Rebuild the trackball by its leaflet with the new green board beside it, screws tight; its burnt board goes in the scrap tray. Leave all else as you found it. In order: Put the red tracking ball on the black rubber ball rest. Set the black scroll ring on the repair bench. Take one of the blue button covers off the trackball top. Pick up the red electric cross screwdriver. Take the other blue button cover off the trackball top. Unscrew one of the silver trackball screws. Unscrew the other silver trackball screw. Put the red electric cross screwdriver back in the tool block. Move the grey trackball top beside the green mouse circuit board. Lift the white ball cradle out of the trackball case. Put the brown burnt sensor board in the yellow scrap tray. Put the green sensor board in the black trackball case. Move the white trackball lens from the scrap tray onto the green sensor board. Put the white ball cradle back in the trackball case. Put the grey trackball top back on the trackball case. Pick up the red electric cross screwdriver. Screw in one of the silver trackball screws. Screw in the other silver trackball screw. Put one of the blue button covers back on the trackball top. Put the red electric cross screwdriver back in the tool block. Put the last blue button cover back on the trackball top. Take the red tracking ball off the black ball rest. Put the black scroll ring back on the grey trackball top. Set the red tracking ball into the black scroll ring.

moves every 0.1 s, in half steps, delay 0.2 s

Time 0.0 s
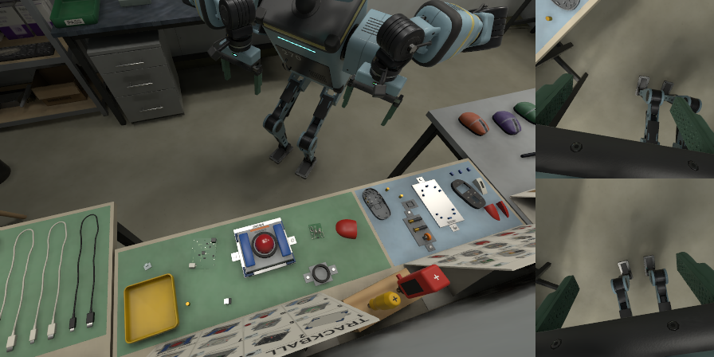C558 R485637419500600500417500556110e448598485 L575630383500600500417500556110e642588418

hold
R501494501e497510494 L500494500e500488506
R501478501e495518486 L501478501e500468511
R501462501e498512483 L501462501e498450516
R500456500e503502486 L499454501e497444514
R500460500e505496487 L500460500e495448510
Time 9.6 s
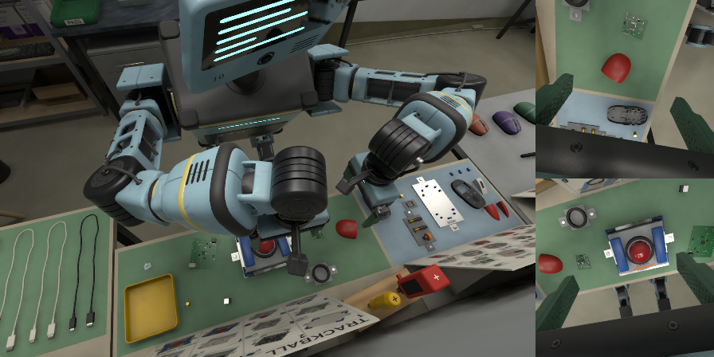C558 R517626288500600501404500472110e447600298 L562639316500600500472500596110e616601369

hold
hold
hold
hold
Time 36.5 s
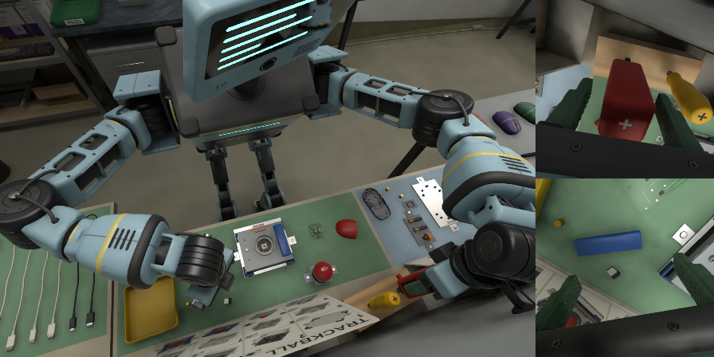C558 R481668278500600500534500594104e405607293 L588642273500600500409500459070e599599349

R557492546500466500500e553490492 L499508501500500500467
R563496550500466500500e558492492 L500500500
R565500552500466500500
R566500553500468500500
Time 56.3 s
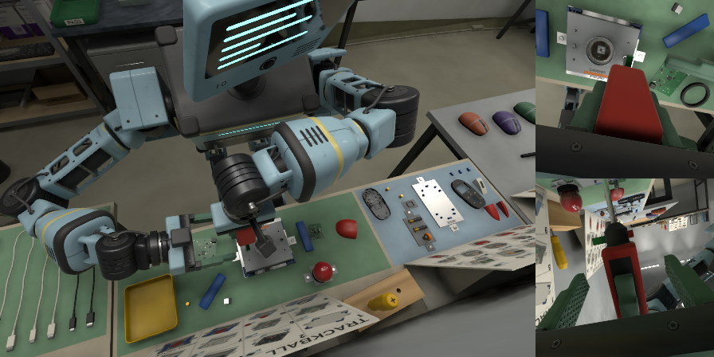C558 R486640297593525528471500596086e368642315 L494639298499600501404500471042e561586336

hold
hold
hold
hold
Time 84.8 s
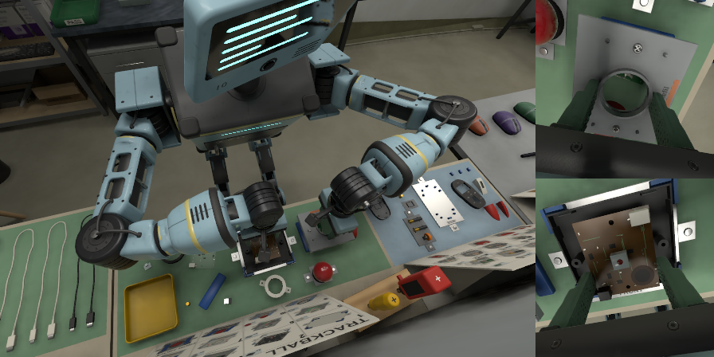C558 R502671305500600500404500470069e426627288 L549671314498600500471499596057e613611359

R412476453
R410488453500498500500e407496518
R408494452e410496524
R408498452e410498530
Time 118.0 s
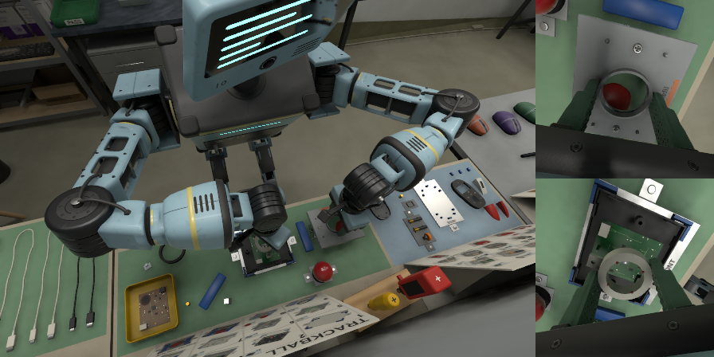C558 R505670302500600501421500561055e430606290 L556670316498600501471499596057e617611365

R500518497
R499536496e500512497
R497536497
R499524499
R500520500
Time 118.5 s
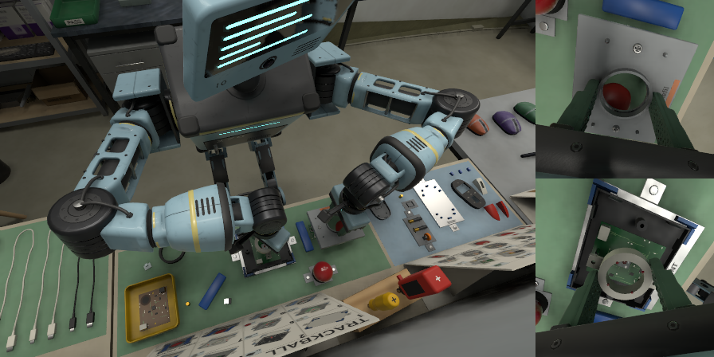C558 R505674302500600501421500561055e430608290 L556670316498600500471499596057e617611365

R500518500
R500518500
R500516500
R500510500
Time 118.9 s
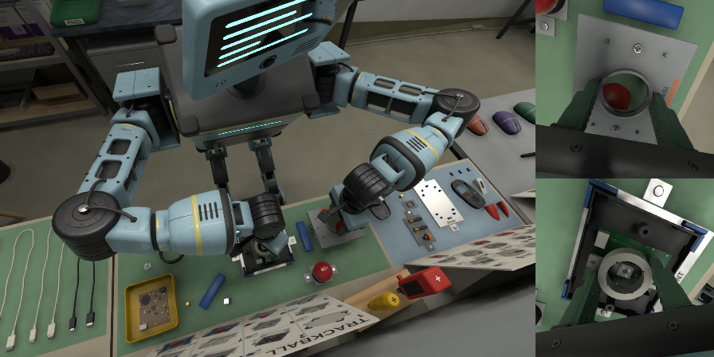C558 R505679302500600501421500561055e430611289 L556670316498600501471499596057e617611365

hold
hold
R500504500500500500513
hold
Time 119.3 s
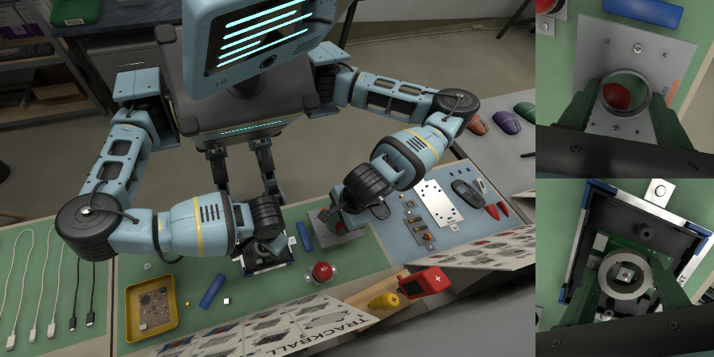C558 R505680302500600501421499561055e430611289 L556670316498600500471499596057e617611365

hold
hold
hold
hold
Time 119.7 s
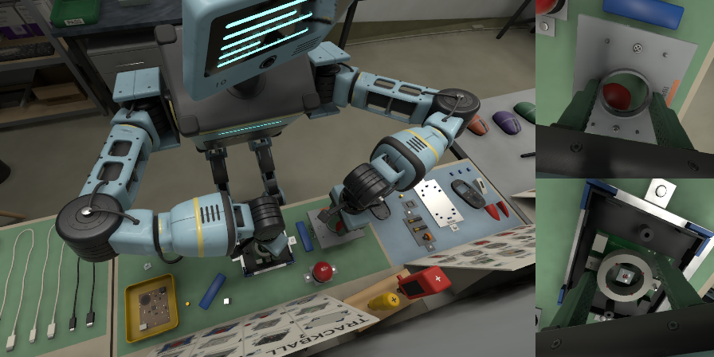C558 R505681302500600501421499561068e430612289 L556670316498600501471499596057e617611365

R500480500
R497462497500500500539 L496500498
R488454487 L478498494
R475460474500502500500 L452498487
R464472465500516500500 L429498479
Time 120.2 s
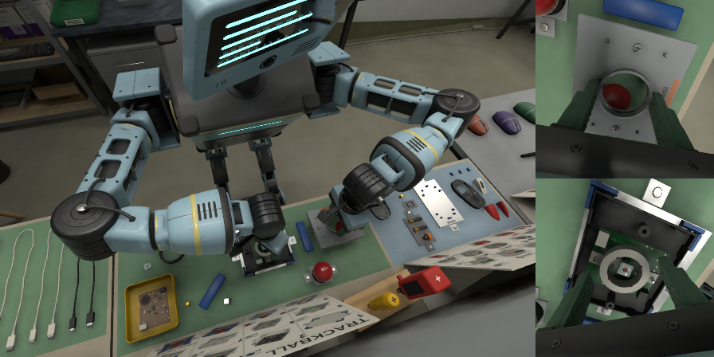C558 R504674301500600500421500561088e429609290 L555670316498600500471499596057e616611364

R458484458500530500500 L415500473e443492433
R449492449500536500500 L408500472e433488431
R442496442500536500500 L406498473499500499500e427490434
R437500436500536500500 L406498473e423494438
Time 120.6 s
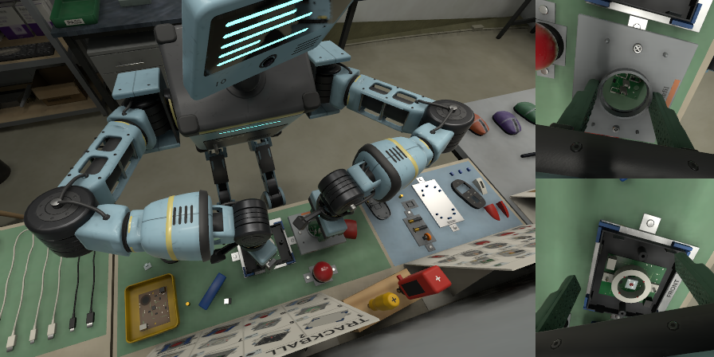C558 R495670292500600500433500575107e419607290 L537670310499600501471499596057e604609350

R434500433499538499500 L406496473e421492445
R434500433500538500500 L409498473500500500500
R438500437500534500500e454498513 L414498476
R451500447499528501500e466500510 L431498479
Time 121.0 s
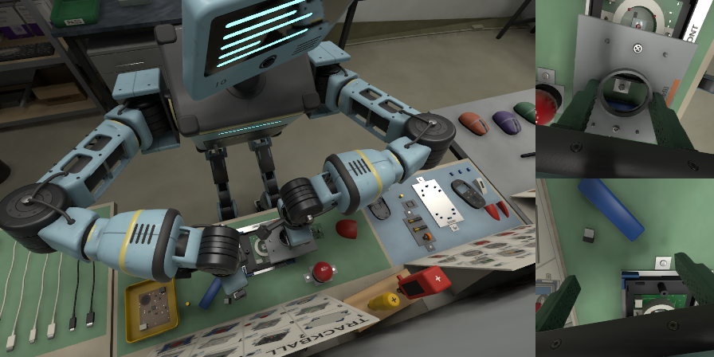C558 R481670278501600501457500590107e406608292 L517669305500600500471500596057e587608338

R464498462499520501500e477498508 L451498486
R481500482500510500500e487502504 L475500494
R495498494
hold
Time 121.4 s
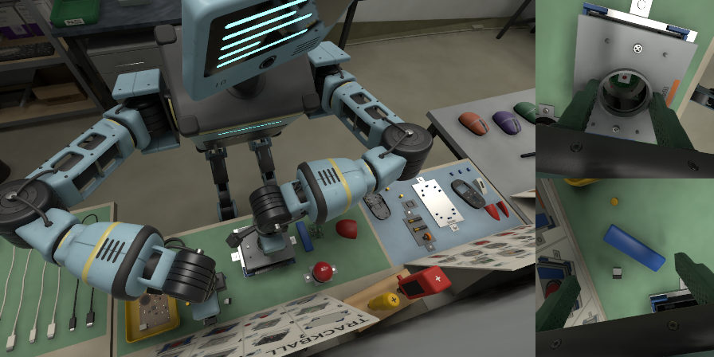C558 R473670269501600500471500596107e400608294 L506669301500600500471500596057e577608333

hold
hold
hold
L501508499
L501518499499500499500
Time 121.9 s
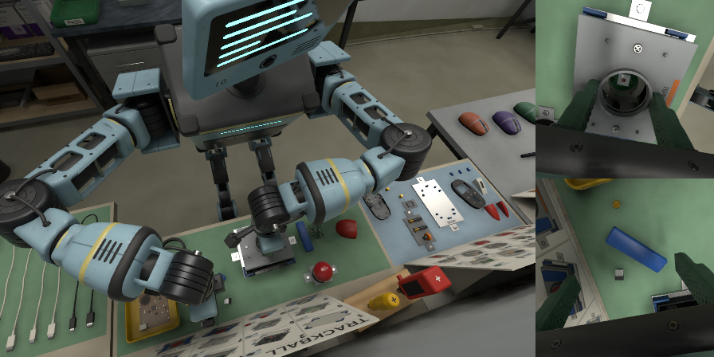C558 R473670269501600500471500596107e400608294 L506669301500600500471500596057e577608333

L500520500
L500516500
L500514500
L500514500
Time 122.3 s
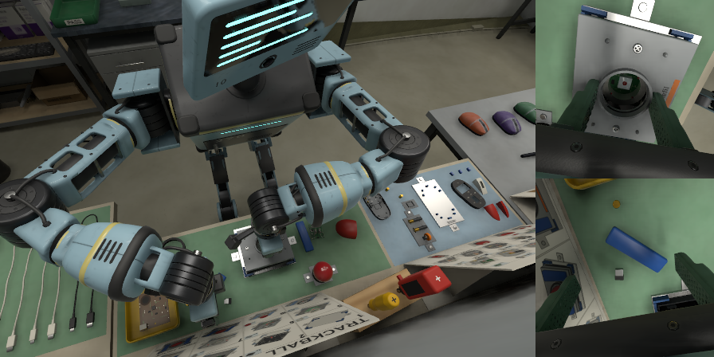C558 R473670269501600500471500596107e400608294 L506673301501600499471501596057e577610332

L500514500
L500512500
L500508500
hold
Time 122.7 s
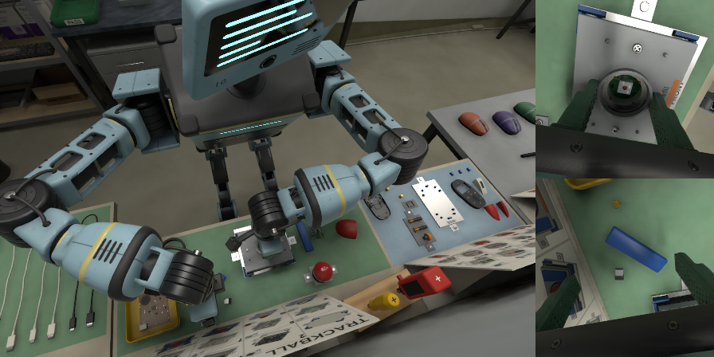C558 R473670269501600500471500596107e400608294 L506676301500600500471500596057e577612332

hold
L500504500500500500513
hold
hold
hold
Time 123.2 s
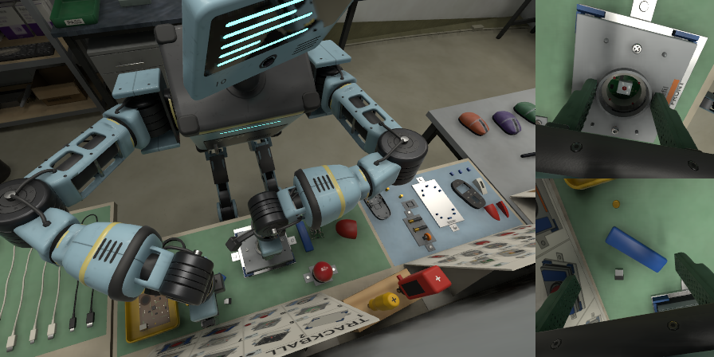C558 R473670269501600500471500596107e400608294 L506676302500600500471501596069e576612332

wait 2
L501486499
L501464499
L501446499500492500500
L501436499500484500500e500460508
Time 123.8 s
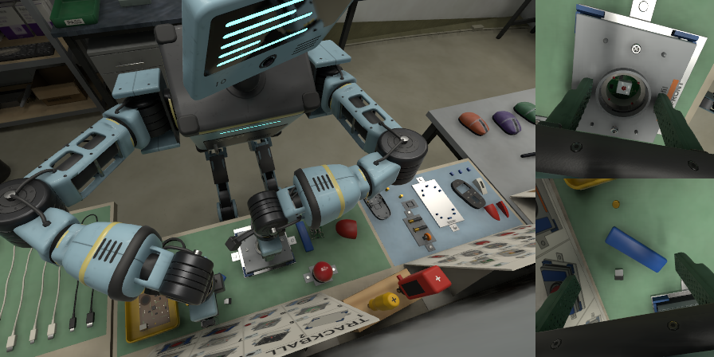C558 R473670269501600500471500596107e400608294 L506674301501600500471501596070e577610332

L504422499500478500500e500452511
L507406496501472501500e500448514
L514402495503468500500e502448517
L520404492501466499500e504452519
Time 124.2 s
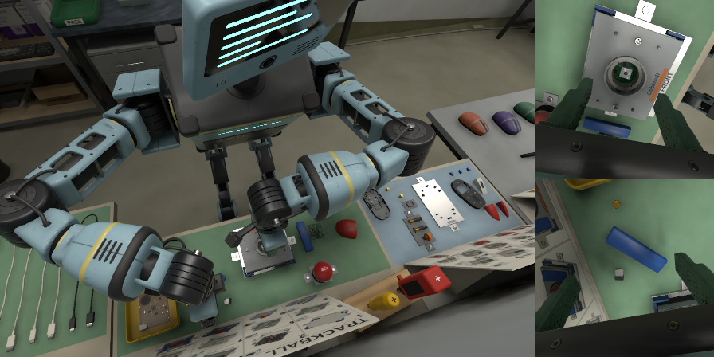C558 R473670269501600500471500596107e400608294 L507658301500600499459501591070e577601335

L527412491500464500500e508458520
L533422488501464501500e509460522
L540432484503464500500
L544442483501464499500
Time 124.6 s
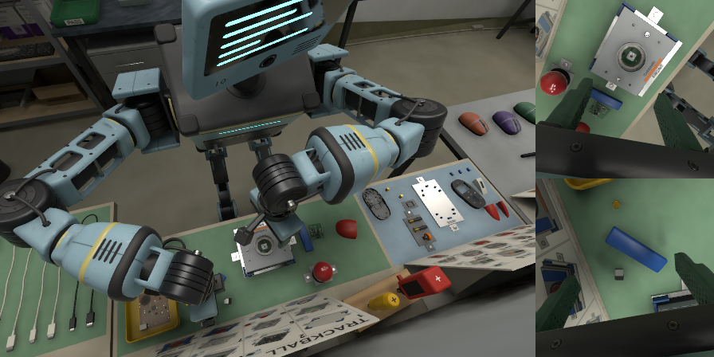C558 R473670269501600500471500596107e400608294 L512638299500600500437500577070e578591339

L549452482500464500500
L553460481500466500500
L562468478500466500500
L566476477501464499500
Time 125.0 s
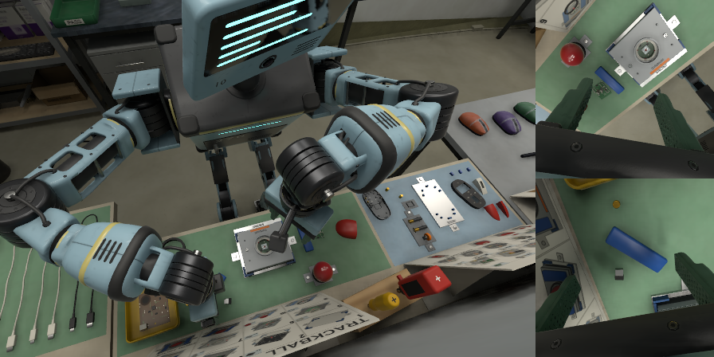C558 R473670269501600500471500596107e400608294 L521626296499600500418499558070e582587343

L572484474500464497500e523492519
L576492473499466499500e525494518
L580498471500466500500
L582500470500464500500
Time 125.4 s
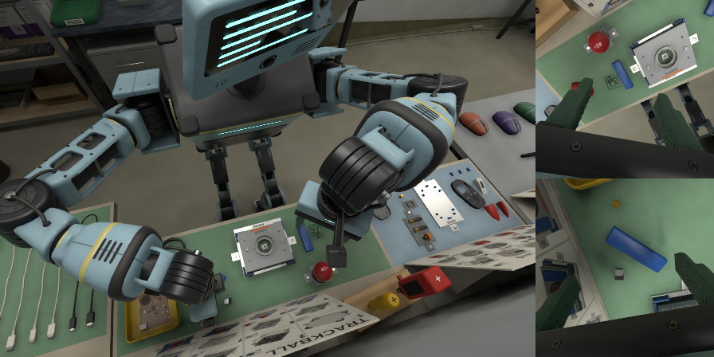C558 R473670269501600500471500596107e400608294 L536621291500600500406500535070e587585347

L583502469500464500500
L582502470501464499500
L582502470501464499500
L582500470499466499500e508500506
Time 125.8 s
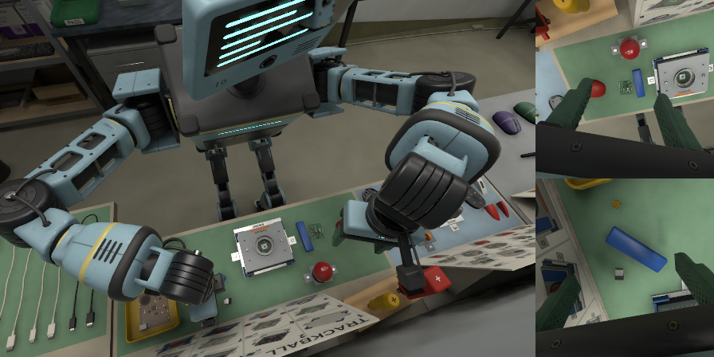C558 R473670269501600500471500596107e400608294 L554621285499600500400499509070e592588349

L584500470499466499500
L583500472499464499500
L580502471500466500500
L576502473500468500500
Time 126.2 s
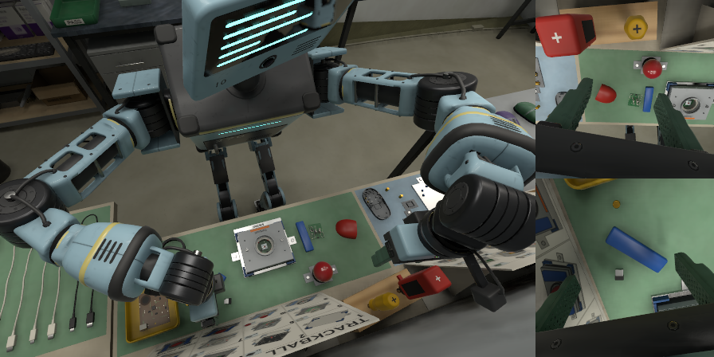C558 R473670269501600500471500596107e400608294 L572621278499600500402499482070e593589349

L562502478501474499500
L544502483500480497500
L522500491499490499500
hold
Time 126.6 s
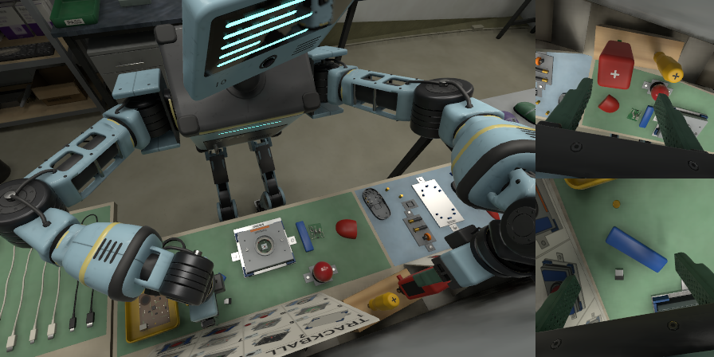C558 R473670269501600500471500596107e400608294 L586621273499600501408500461070e590591346

L500498500
hold
hold
hold
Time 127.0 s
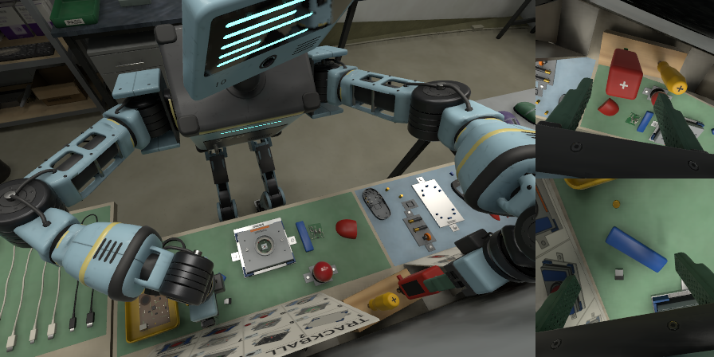C558 R473670269501600500471500596107e400608294 L588621273500600500409500459070e590591346

L500518500500498500500
L500538500
L503550500e522516509
L501556501e524514511
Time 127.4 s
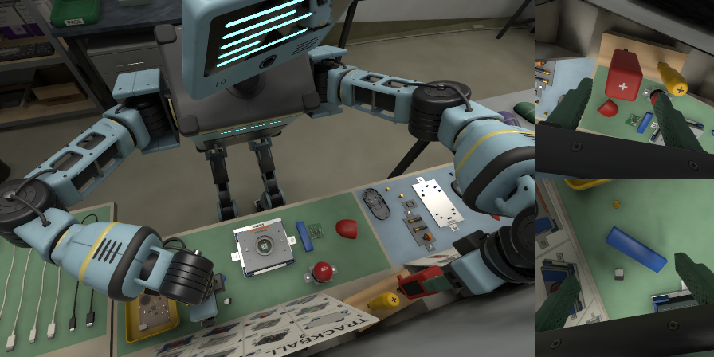C558 R473670269501600500471500596107e400608294 L588625273500600500409500458070e592592347

L500564503
L499572501
L500566500
L500548500
